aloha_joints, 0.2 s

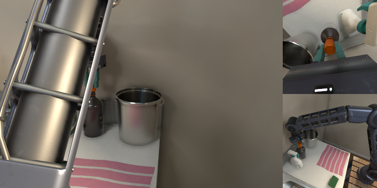R joints 14 30 34 87 -18 68 -147, 888 36 223, 0 0 -100, 19 98 0, 31. Camera 32 -256 497, 94 10 -33, 12 -99 3
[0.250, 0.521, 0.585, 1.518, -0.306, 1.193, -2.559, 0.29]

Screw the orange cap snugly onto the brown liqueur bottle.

[0.206, 0.519, 0.518, 1.533, -0.276, 1.164, -2.296, 0.00]
